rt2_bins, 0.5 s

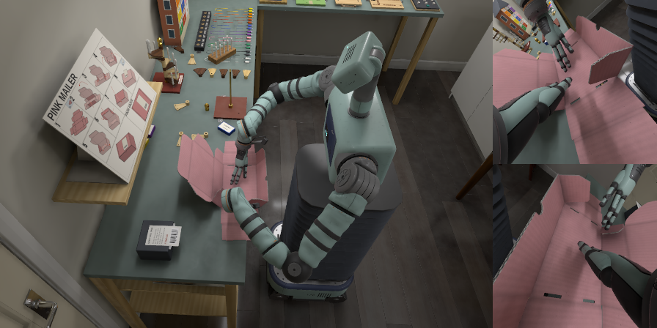R 381 -82 870, -13 -29 -95, 40 86 -32, 25, tips 47 87 62, 23 121 81, 3 129 85. L 411 164 890, -7 20 -98, -30 93 21, 25, tips 47 -87 63, 22 -120 81, 5 -130 85. Base. Camera 367 849 2042, 0 -63 -78, -100 -3 2

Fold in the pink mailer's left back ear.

0 134 125 128 132 126 147 224 128 128 128 128 128 128 129 128 128 126 143 133 126 126 124 172 128 128 128 129 126 127 128 128 128 128 128 128
